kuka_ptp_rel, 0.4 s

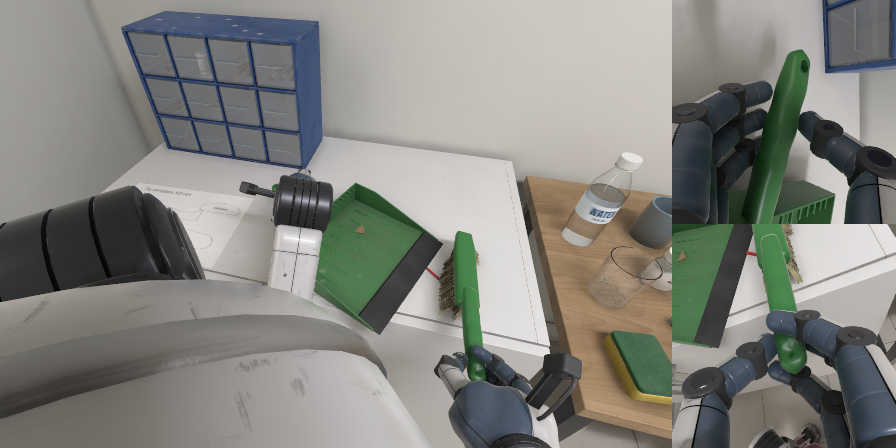R joints 71 15 91 133 12 79 -9, 420 142 850, 51 63 -59, 59 -75 -29, 16, tips 0 -12 146, 23 -3 140, 0 22 147, -23 -8 142. L joints 17 -6 -140 140 -28 87 -9, 376 571 840, 25 76 -59, 58 37 72, 21, tips 0 19 144, 23 -18 146, 0 -19 146, -23 -11 145. Torso joints 130. Camera 182 71 1272, 36 63 -69, 86 -50 0

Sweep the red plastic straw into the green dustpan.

R: PTP_REL {A1 -2.23, A2 -11.78, A3 -3.13, A4 -3.99, A5 -4.45, A6 7.37, A7 3.03}
R: GRIP(1.0)
R: SET_index({index_x 0.0, index_y 1.0, index_z 0.2})
L: GRIP(6.1)
